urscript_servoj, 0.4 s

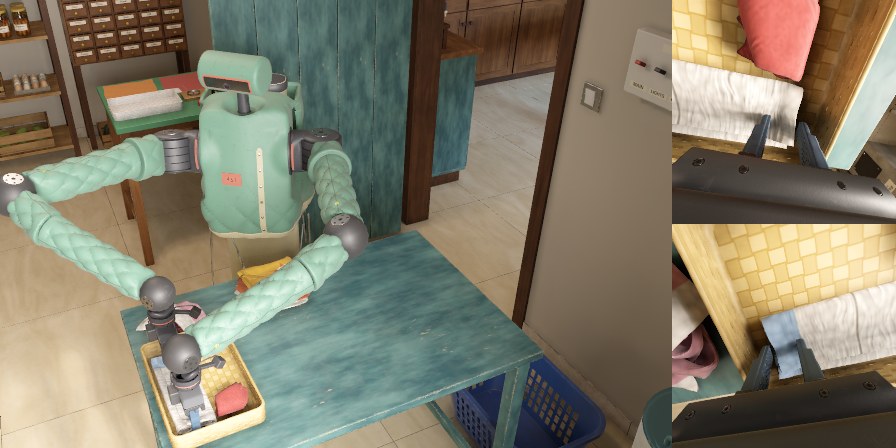R joints 104 40 -114 109 -85 72 -50, 739 -146 34, 0 1 -100, 90 44 0, 34. L joints 94 12 -104 65 99 -79 -13, 953 -42 36, 0 0 -100, 90 43 0, 37. Torso joints 563. Base. Camera 2047 321 1282, -84 -2 -54, -1 100 -1
servoj([1.8091, 0.6999, -1.9941, 1.8993, -1.4899, 1.2508, -0.8714]) # right
rq_move(175) # right
servoj([1.6377, 0.2132, -1.8159, 1.1333, 1.7224, -1.3813, -0.2255]) # left
rq_move(169) # left
set_torso([0.563])
set_base([0.000, 0.000, 0.0000])

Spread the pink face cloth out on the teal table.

servoj([1.8259, 0.7034, -1.9851, 1.9029, -1.4729, 1.2674, -0.8746]) # right
servoj([1.6597, 0.2140, -1.8142, 1.1365, 1.7388, -1.3976, -0.2263]) # left
rq_move(176) # left
set_torso([0.565])
set_base([0.000, 0.000, -0.0001])
